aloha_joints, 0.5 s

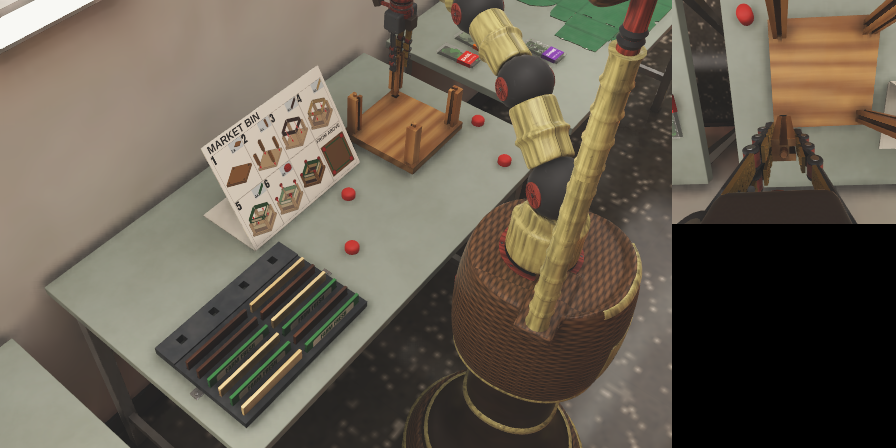R joints 40 56 13 44 0 66 149, 651 -523 972, -1 0 -100, 15 99 0, 29. Torso joints 290. Base. Camera -118 1140 2306, 34 -57 -75, -86 -50 0
[0.701, 0.985, 0.233, 0.766, -0.001, 1.157, 2.593, 0.22, 0.290, 0.000, 0.000, 0.000]

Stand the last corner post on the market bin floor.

[0.702, 0.991, 0.245, 0.771, -0.004, 1.128, 2.594, 0.14, 0.290, 0.000, 0.000, 0.000]
